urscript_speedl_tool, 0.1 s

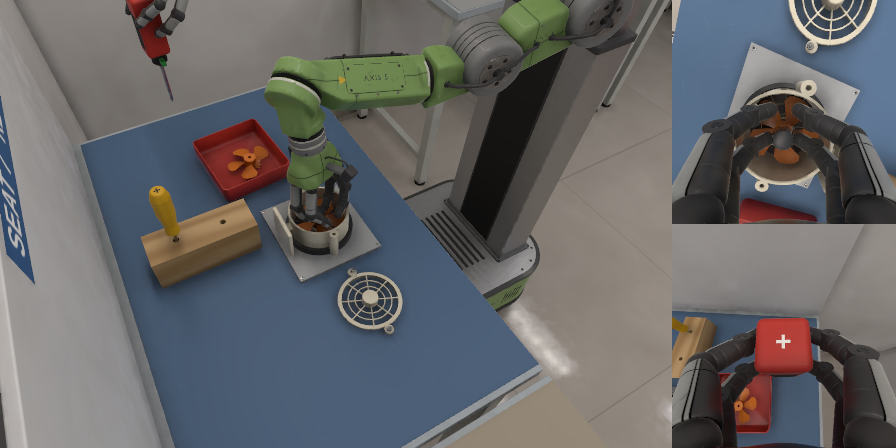R -332 451 808, -59 71 -38, -55 0 84, 35, tips 18 -26 146, 18 25 146, -18 25 146, -18 -26 146. L -16 681 557, 16 98 -13, -65 0 -76, 13, tips 19 15 146, 18 -15 146, -18 -19 148, -18 18 148. Base. Camera 747, 0 79 62, 100 -1 0

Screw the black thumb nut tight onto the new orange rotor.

speedl(in_tool([0.000, 0.000, 0.000, 0.00, 0.00, 0.00]), a=5) # right
rq_move(214) # right
set_thumb([-0.010, 0.001, -0.011]) # right
set_index([0.000, 0.000, 0.000]) # right
set_middle([0.000, 0.000, 0.000]) # right
set_ring([0.000, 0.000, 0.000]) # right
speedl(in_tool([0.007, 0.013, 0.002, -0.17, 0.00, 0.86]), a=5) # left
rq_move(228) # left
set_thumb([0.000, 0.000, 0.000]) # left
set_index([0.000, 0.000, 0.000]) # left
set_middle([0.000, 0.000, 0.000]) # left
set_ring([0.000, 0.000, 0.000]) # left
set_base([0.000, 0.000, 0.00])
